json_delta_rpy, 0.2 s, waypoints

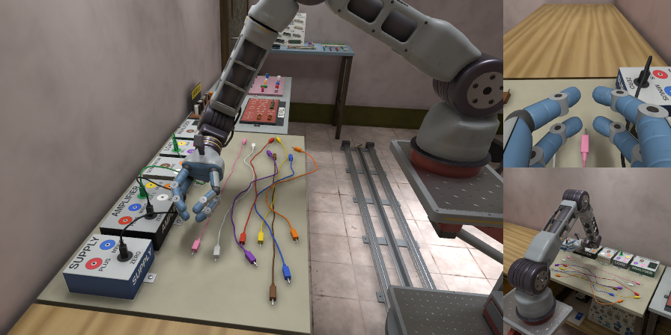R 837 248 101, 3 91 -42, 100 -2 2, 11, tips 18 -14 147, 18 14 146, -18 14 147, -18 -13 147. Base. Camera 659 776 514, 9 -86 -49, -99 -11 2

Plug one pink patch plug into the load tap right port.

{"arm": {"position": {"x": -4.8, "y": -9.2, "z": -25.9}, "rotation": {"roll": 5.4, "pitch": 1.2, "yaw": -0.9}, "thumb": {"thumb_x": 0.0, "thumb_y": 0.2, "thumb_z": 0.3}, "index": {"index_x": 0.0, "index_y": 0.3, "index_z": 0.1}, "middle": {"middle_x": 0.0, "middle_y": 0.8, "middle_z": 0.1}, "ring": {"ring_x": 0.0, "ring_y": -0.3, "ring_z": 0.1}}, "base": {"forward": 0.0, "left": -0.1, "turn_left": 0.0}}
